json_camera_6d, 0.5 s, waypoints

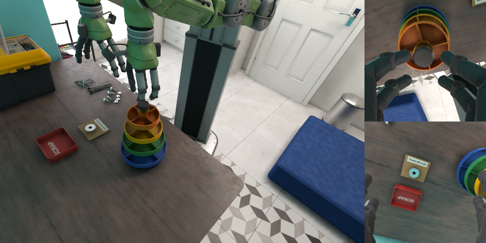R -269 -191 646, -12 71 70, 91 36 -21, 126, tips 18 -74 147, 18 74 147, -18 74 147, -18 -74 147. L -113 -85 555, -12 71 70, -48 -66 58, 36, tips 18 26 147, 18 -26 147, -18 -26 147, -18 26 147. Base. Camera 632, 12 -71 -69
{"right": {"position": [-0.269, -0.191, 0.646], "rotation": [0.398, -0.607, 0.688, 0.909, 0.362, -0.207], "gripper": 0.126, "thumb": [0.018, -0.074, 0.147], "index": [0.018, 0.074, 0.147], "middle": [-0.018, 0.074, 0.147], "ring": [-0.018, -0.074, 0.147]}, "left": {"position": [-0.113, -0.085, 0.555], "rotation": [-0.870, 0.265, -0.416, -0.479, -0.656, 0.584], "gripper": 0.036, "thumb": [0.018, 0.026, 0.147], "index": [0.018, -0.026, 0.147], "middle": [-0.018, -0.026, 0.147], "ring": [-0.018, 0.026, 0.147]}, "base": [0.000, 0.000, 0.000]}

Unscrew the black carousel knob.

{"right": {"position": [-0.270, -0.191, 0.646], "rotation": [0.398, -0.606, 0.688, 0.909, 0.361, -0.208], "gripper": 0.126, "thumb": [0.018, -0.074, 0.147], "index": [0.018, 0.074, 0.147], "middle": [-0.018, 0.074, 0.147], "ring": [-0.018, -0.074, 0.147]}, "left": {"position": [-0.115, -0.062, 0.576], "rotation": [-0.894, 0.227, -0.387, -0.431, -0.673, 0.601], "gripper": 0.035, "thumb": [0.018, 0.025, 0.147], "index": [0.018, -0.024, 0.147], "middle": [-0.018, -0.024, 0.147], "ring": [-0.018, 0.025, 0.147]}, "base": [0.000, 0.000, 0.000]}
